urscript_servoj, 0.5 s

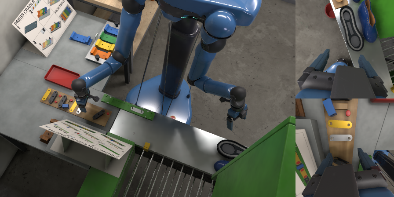R joints 9 13 98 0 -111 60, 502 -285 81, 0 0 -100, -94 -35 0, 81. L joints 69 -9 143 0 -113 0, 195 511 195, 13 35 -93, 93 -36 0, 94. Torso joints 655. Base. Camera 930 333 1589, -39 -20 -90, -51 86 4
servoj([0.1644, 0.2306, 1.7096, 0.0033, -1.9421, 1.0452]) # right
rq_move(36) # right
servoj([1.1962, -0.1493, 2.5016, -0.0061, -1.9715, -0.0002]) # left
rq_move(0) # left
set_torso([0.655])
set_base([0.000, 0.000, 0.0000])

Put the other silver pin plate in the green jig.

servoj([0.2341, 0.2926, 1.5813, 0.0008, -1.8705, 1.1635]) # right
servoj([1.1973, -0.1492, 2.5011, -0.0057, -1.9711, -0.0009]) # left
set_base([0.000, 0.000, 0.0003])
